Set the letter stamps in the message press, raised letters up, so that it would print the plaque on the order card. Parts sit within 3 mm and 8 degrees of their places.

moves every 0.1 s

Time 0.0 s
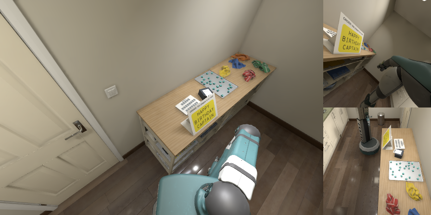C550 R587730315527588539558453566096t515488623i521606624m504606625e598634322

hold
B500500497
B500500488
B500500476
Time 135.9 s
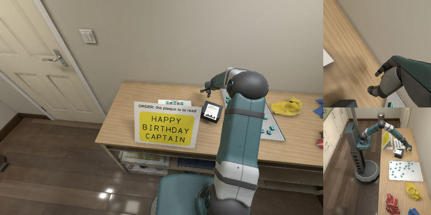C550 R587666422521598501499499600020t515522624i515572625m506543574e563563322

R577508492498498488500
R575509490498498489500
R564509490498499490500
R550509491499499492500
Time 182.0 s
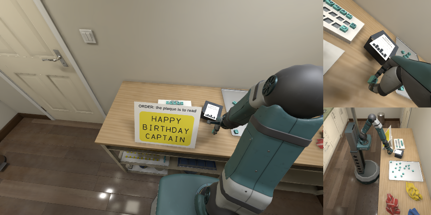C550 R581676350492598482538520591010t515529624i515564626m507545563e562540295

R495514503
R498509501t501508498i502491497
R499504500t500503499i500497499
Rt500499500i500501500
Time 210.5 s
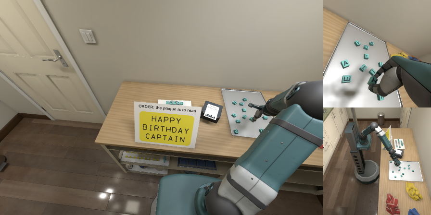C550 R643664367494599492566510574009t515528624i516563625m506543569e585552299

R461477511499494502500
R444480517499492503500m500500497
R432483519499491503500
R427485521499490503500m500500497
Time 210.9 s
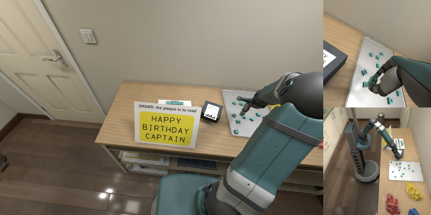C550 R620656373492599490557513581009t515528624i516563625m506543566e574545296

R425488522499489503500
R424491523499488503500
R424494522499488503500m500501498
R423496523498488503500
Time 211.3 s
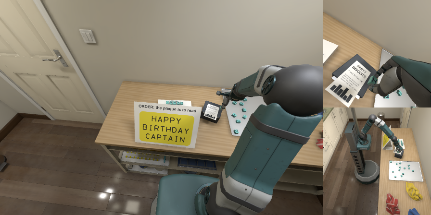C550 R591652381490599487542516590010t515528624i516563625m506544563e563541296

R423498523498488503500
R422501523498488503500
R422504523498488503500
R422508522498488503500
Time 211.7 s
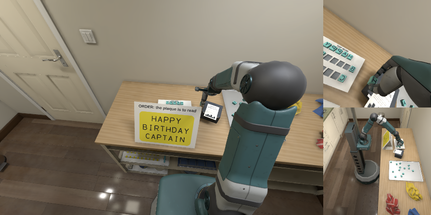C550 R560653390489598482525520595010t515528624i516563625m506544563e554542300

R422511522499488502500
R423513522499488502500
R426514521498490502500
R433516518498491502500
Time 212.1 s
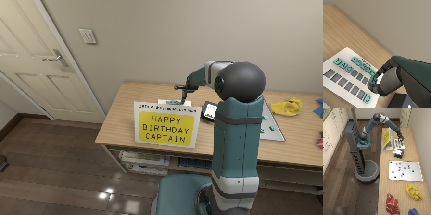C550 R531658398490597477509523597010t515528624i516563625m506544563e544548309

R450519513499494502500
R469522508500496501500
R485524503
R494525501
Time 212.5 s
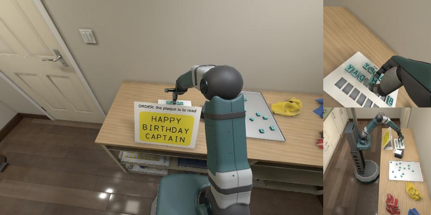C550 R520667401491597476503524597010t515528624i516563625m506544563e538554316

R498519500
R499512500
hold
hold
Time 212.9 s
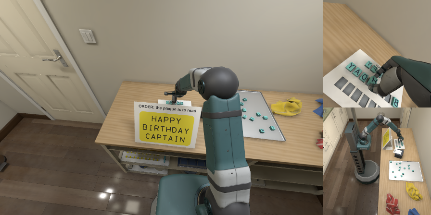C550 R520672401490597476503524597010t515528624i516563625m506544563e537557318

hold
R500501499504501501500
R501504497507502502500
R501506497506502502500
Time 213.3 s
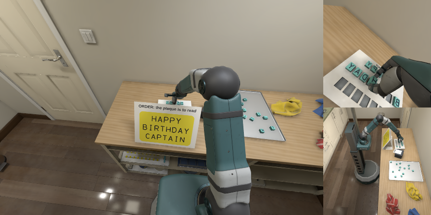C550 R520673400488598482505518598010t515528624i516563625m506544563e537556318

R500507499
R500507501t502510498m500501500
R500506501
R501503501
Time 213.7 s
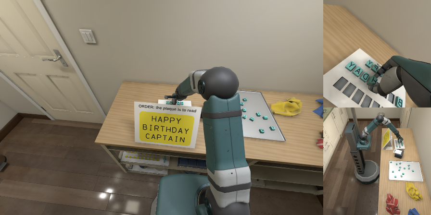C550 R520675400488598484505517598010t516529624i516563625m506545563e537557318

R502501501
R502500501501500500500
R501501500503500500500
R500501499504500501500
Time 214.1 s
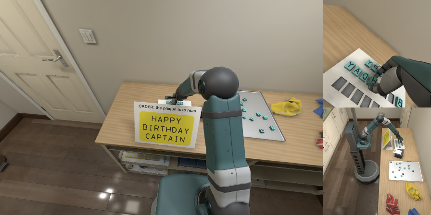C550 R520676401488598486505515599010t516528624i516563625m506545563e537557319

R500501498505500501500
R500502498505500501500
R500502498505500501500
R500502499
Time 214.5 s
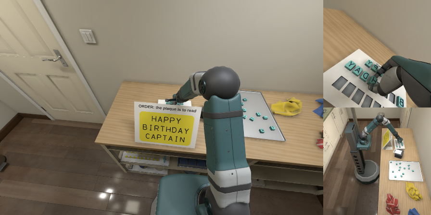C550 R520676400487599493505508600010t516528624i516563625m506545563e537556318

R500501499502500500500t501507498i501493498
Rt500502499i500498499
Rt500499500i500501500
Rt500497500i500503500
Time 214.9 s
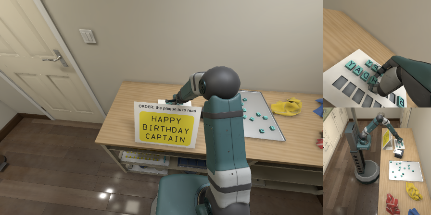C550 R520677400487599494505507600012t516527624i516564625m506545563e537556318

Rt500496500i500504500
hold
Rt500499500i500503500m500499503
Rm500498507
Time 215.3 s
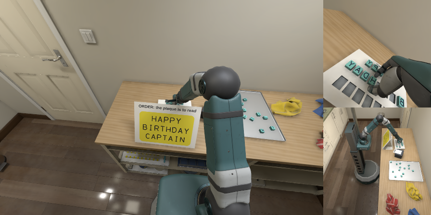C550 R520677400487599494505507600017t516524624i516568625m506545564e537556318

Rm500498507
Rt499500500m500499507
Rm500500505
Rm500500502
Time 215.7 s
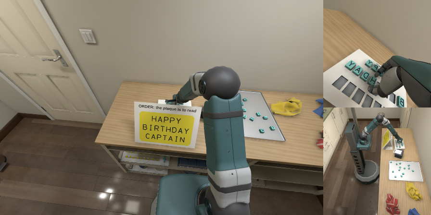C550 R520677400487599494505507600016t515524624i516569625m506543572e537556318

Rm500500502
hold
Rm500501502
R500498500
R500493500
R500486500
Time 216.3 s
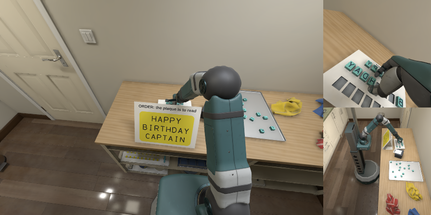C550 R520675400487599494505507600017t515524624i516569625m506544574e538555317

R500473500
R503463499t500498500i499502500
R514465497500502500500
R529473495499505500500
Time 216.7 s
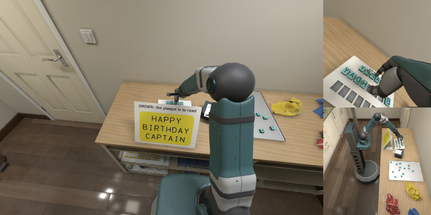C550 R524662399487599494507507600019t515523624i515571625m506544574e539549310

R550479493498509499500i500501500
R566482491498511499500
R576485488498513498500
R579488488498513498500
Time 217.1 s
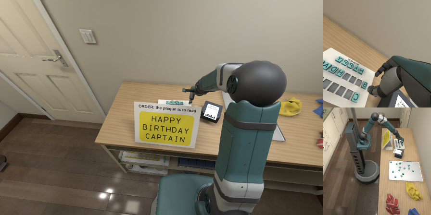C550 R550654395487599494524509597020t515523624i515571625m506544575e548543303

R582491488497514498500
R582494488497514499500
R583498488497514499500
R583501487497513499500
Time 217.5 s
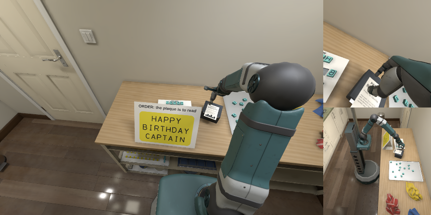C550 R583652391487599493543512590020t515523624i515571625m506544575e558543300

R584505487497513499500
R583508487497513499500
R584512487498513499500
R583514487498512499500
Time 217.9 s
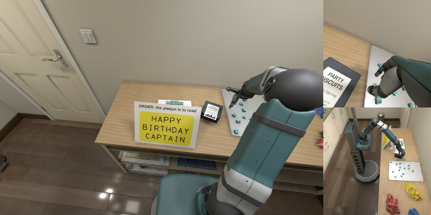C550 R615656386486599492558515580020t515523624i515571625m506544575e571548303

R580517487498511499500
R573520488498509499500
R556523490498507500500
R536524493499504500500
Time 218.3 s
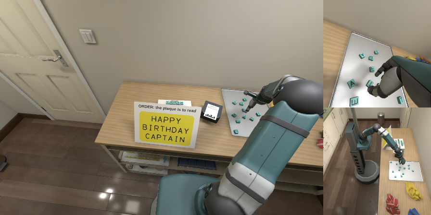C550 R640664382484598490567518572020t515523624i515571625m506544575e584557306

R517526496
R507527498
R502522499
R501513499
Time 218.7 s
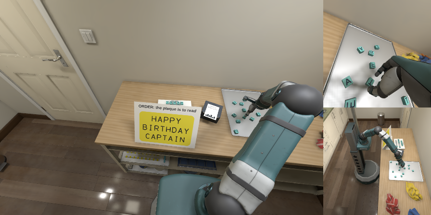C550 R643673382485598490568518571020t515523624i515571625m506544575e589563309

R500505499
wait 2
R500500500500500500500
R500501500
R500503500
